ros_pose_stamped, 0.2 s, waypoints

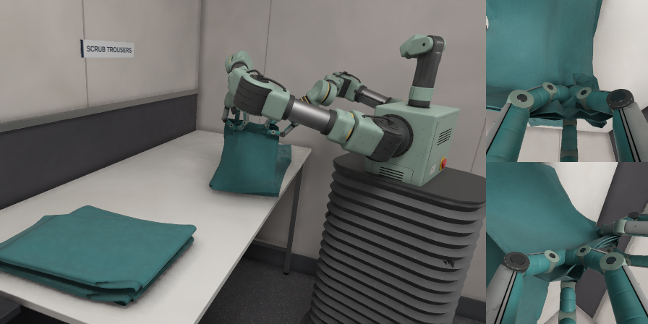R 474 159 1019, 63 43 -64, 71 2 71, 0, tips 0 -7 142, 4 1 140, -10 7 144. L 567 225 1018, 19 -26 -95, 43 89 -16, 2, tips 0 10 143, 6 -1 141, -11 -2 142. Base. Camera -292 1181 1299, 62 -73 -31, -74 -67 8
right_pose: {position: {x: 0.4737, y: 0.1590, z: 1.0194}, orientation: {x: 0.572, y: 0.703, z: 0.405, w: 0.121}}
right_gripper: {position: 0.0002}
right_thumb: {thumb_x: 0.0000, thumb_y: -0.0074, thumb_z: 0.1421}
right_index: {index_x: 0.0044, index_y: 0.0005, index_z: 0.1398}
right_middle: {middle_x: -0.0103, middle_y: 0.0071, middle_z: 0.1444}
left_pose: {position: {x: 0.5672, y: 0.2246, z: 1.0181}, orientation: {x: 0.207, y: 0.965, z: -0.107, w: 0.121}}
left_gripper: {position: 0.0019}
left_thumb: {thumb_x: 0.0000, thumb_y: 0.0101, thumb_z: 0.1428}
left_index: {index_x: 0.0059, index_y: -0.0007, index_z: 0.1408}
left_middle: {middle_x: -0.0107, middle_y: -0.0016, middle_z: 0.1421}
base: {forward: 0.0000, left: 0.0000, turn_left: 0.000}

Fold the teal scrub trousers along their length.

right_pose: {position: {x: 0.4849, y: 0.1405, z: 0.9996}, orientation: {x: 0.586, y: 0.691, z: 0.407, w: 0.114}}
right_gripper: {position: 0.0273}
right_thumb: {thumb_x: 0.0000, thumb_y: 0.0143, thumb_z: 0.1264}
right_index: {index_x: -0.0219, index_y: -0.0126, index_z: 0.1167}
right_middle: {middle_x: 0.0220, middle_y: -0.0131, middle_z: 0.1141}
left_pose: {position: {x: 0.5793, y: 0.2060, z: 0.9989}, orientation: {x: 0.210, y: 0.965, z: -0.106, w: 0.120}}
left_gripper: {position: 0.0247}
left_thumb: {thumb_x: 0.0000, thumb_y: -0.0121, thumb_z: 0.1268}
left_index: {index_x: -0.0218, index_y: 0.0121, index_z: 0.1168}
left_middle: {middle_x: 0.0217, middle_y: 0.0123, middle_z: 0.1152}
